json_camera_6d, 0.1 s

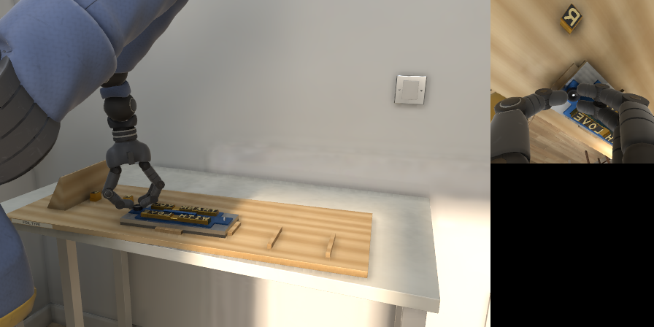R -285 112 1131, 10 97 23, 92 -18 36, 13, tips 0 -18 158, 15 16 160, -15 18 160. Base. Camera 447, 1 -97 -26
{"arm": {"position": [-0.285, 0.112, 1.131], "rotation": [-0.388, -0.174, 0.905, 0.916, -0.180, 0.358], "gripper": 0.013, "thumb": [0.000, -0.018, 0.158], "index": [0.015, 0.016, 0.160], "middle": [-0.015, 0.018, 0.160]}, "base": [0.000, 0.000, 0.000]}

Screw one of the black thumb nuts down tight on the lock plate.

{"arm": {"position": [-0.285, 0.112, 1.131], "rotation": [0.029, -0.239, 0.971, 0.995, -0.090, -0.052], "gripper": 0.000, "thumb": [0.000, -0.016, 0.157], "index": [0.015, 0.015, 0.158], "middle": [-0.015, 0.015, 0.158]}, "base": [0.000, 0.000, 0.000]}
